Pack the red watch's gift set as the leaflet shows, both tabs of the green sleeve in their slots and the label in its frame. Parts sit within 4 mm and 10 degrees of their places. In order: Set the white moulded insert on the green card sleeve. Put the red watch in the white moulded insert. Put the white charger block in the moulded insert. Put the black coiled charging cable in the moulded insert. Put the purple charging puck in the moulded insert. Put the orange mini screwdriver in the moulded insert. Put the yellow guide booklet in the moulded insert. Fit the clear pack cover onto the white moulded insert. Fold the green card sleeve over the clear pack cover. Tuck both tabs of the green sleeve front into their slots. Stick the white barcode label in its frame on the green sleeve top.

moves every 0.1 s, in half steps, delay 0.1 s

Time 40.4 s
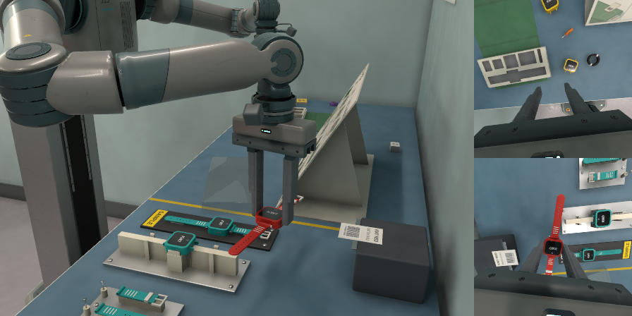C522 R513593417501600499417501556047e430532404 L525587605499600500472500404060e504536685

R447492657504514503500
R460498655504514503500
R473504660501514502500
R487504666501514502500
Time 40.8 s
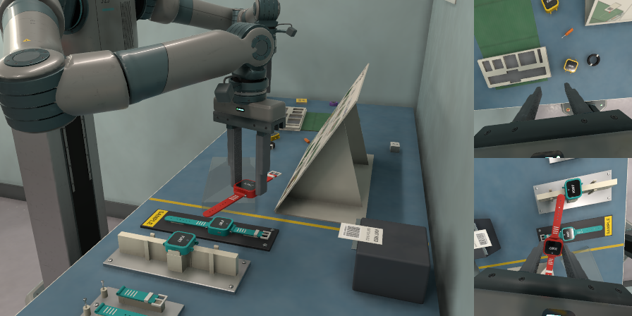C522 R505592442500600500422501563047e429535404 L525587605499600500472500404060e504537685

R501498671501514502500
R513490669503514501500e608504557
R523484658502512499500e613492563
R529484642502512499500e609478565
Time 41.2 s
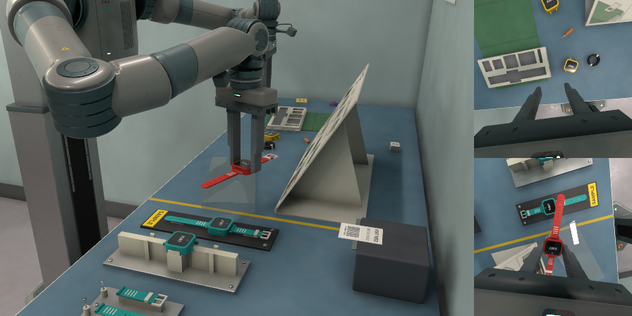C522 R505592469500600500427500569047e442539411 L525587605499600500472500404060e504537685

R526488614502510499500e589474555
R522492583500510500500e565480542
R512494548e540488527
Re518498514
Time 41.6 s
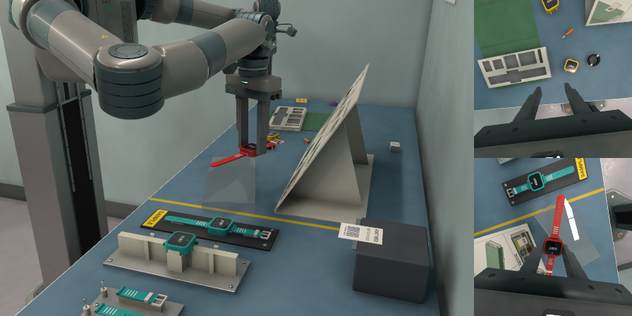C522 R510591488500600500432500573047e457535420 L525587605499600500472500404060e504536685

hold
hold
hold
hold
hold
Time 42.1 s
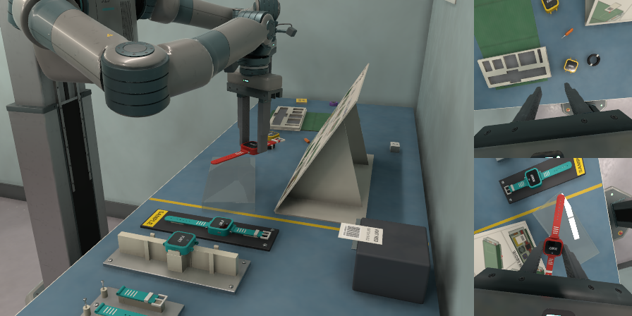C522 R510590489500600500432500573047e460535422 L525587605499600500472500404060e504536685

hold
R498500496
hold
hold
R497498499
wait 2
B500500503
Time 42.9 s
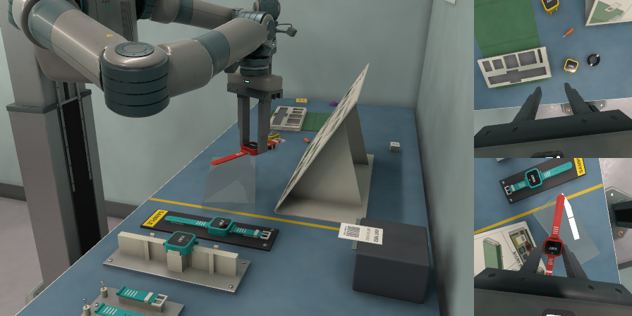C522 R510591489500600500432500573047e460535422 L525587605499600500472500404060e504536685

B501501513
B502502527
B503502540
B504503552
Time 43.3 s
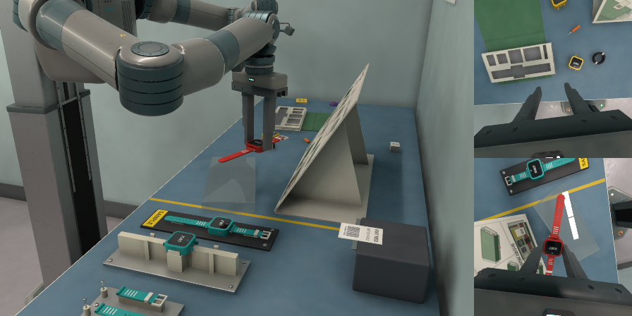C522 R515591495500600500428500570047e465535425 L523587612499600500477500403060e500536689

B505504562
B505505570
B505505575
B506505577
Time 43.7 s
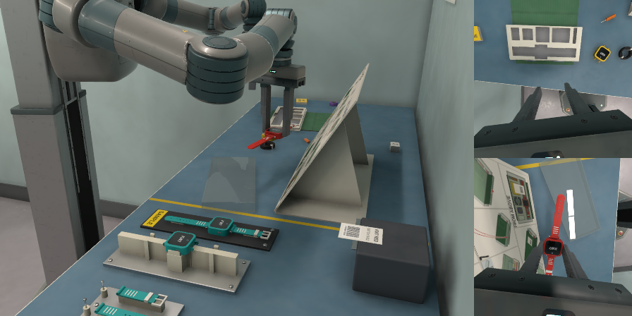C522 R528591521500600500417500555047e490535441 L515587637499600500495500400060e479536707

B506505576
B505505573
B505504566
R497498499502500499500 B504503557
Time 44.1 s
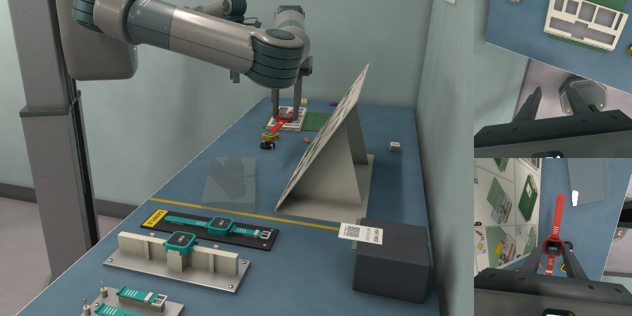C522 R537591553500600499407500536047e518535467 L499587664499600500517500402060e448536724

B503503546
B502502533
B502501519
hold
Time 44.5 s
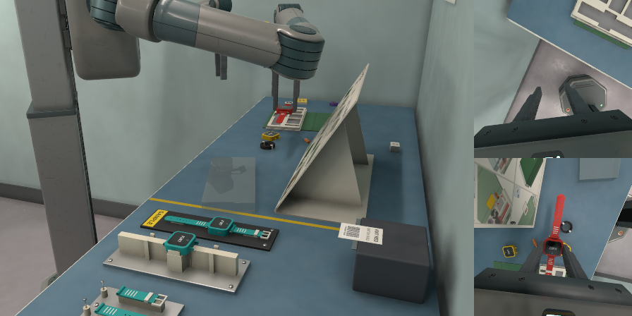C522 R538591572500600500403500524047e532535487 L487587677500600500529500404060e426536732

R500498496
hold
hold
hold
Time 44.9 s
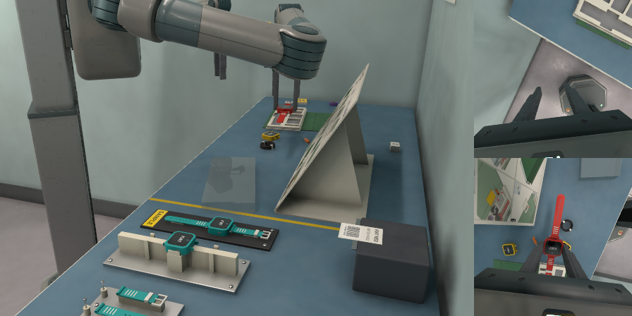C522 R539591572500600500403500524047e533535488 L487587677499600500530500404060e425536732

hold
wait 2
R500500522
R503502552
R508510594
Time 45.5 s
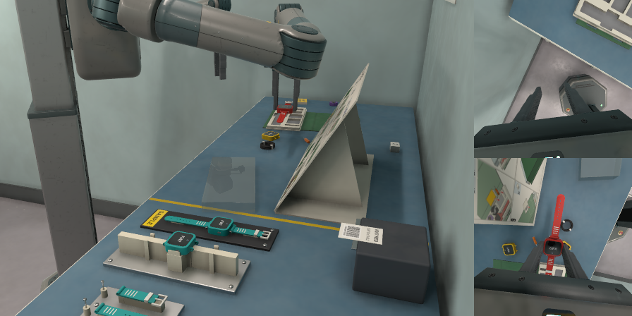C522 R539591573500600500403500524047e533535489 L487587677499600500530500404060e425536732

R509514624
R512512648500502500500
R511506657
R511500661
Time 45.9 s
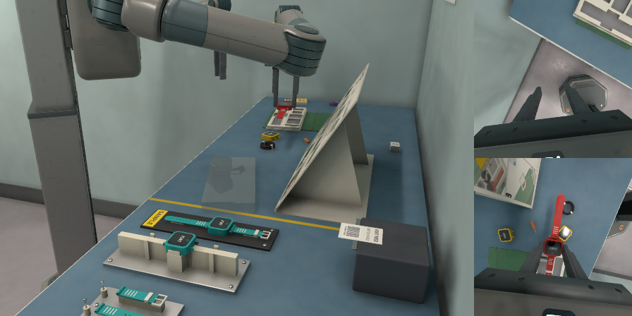C522 R540593590499600499403499524047e536536507 L487587677499600500530500404060e425536732

R511502661
R512512658503502496500
R513528651
R511552628
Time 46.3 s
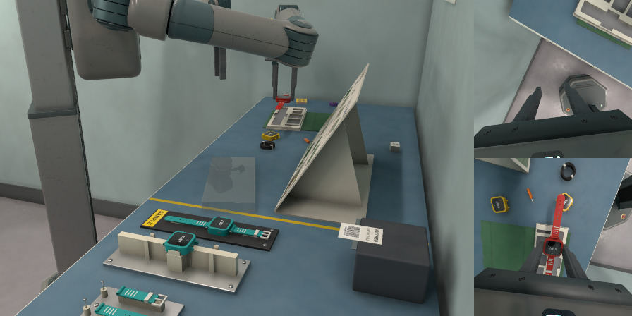C522 R542594617499600499403499525047e536535533 L487587677499600500530500404060e425536732

R508570598
R504572558
R502562528
R502546508
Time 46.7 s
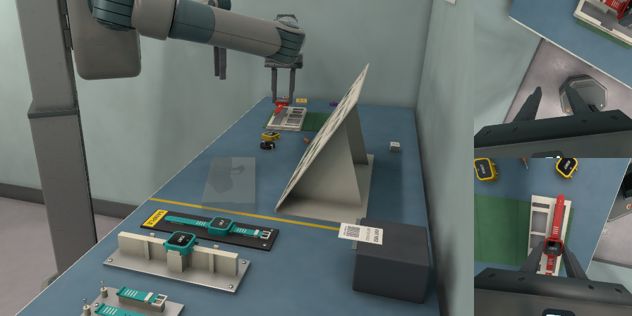C522 R544603635500600499403500525047e531538551 L487587677499600500530500404060e425536732

R499534498
R499522498
R499514498
hold
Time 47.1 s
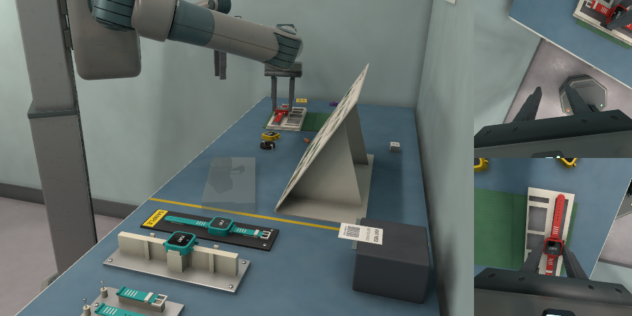C522 R544610636500600500403500525047e530542552 L487587677499600500530500404060e425536732

hold
R498500496
hold
hold
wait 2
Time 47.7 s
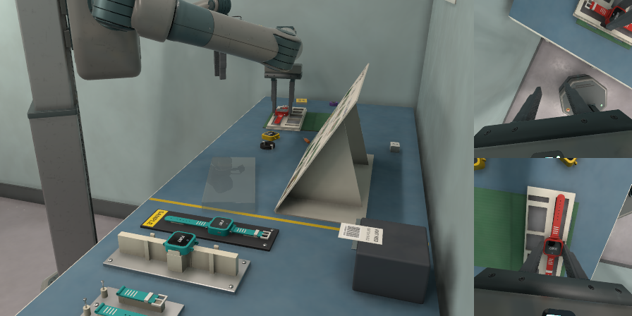C522 R544612636500600500403500525047e529542552 L487587677499600500530500404060e425536732

R494498505
R491496513498498501500
R491498513498496501500
hold
hold
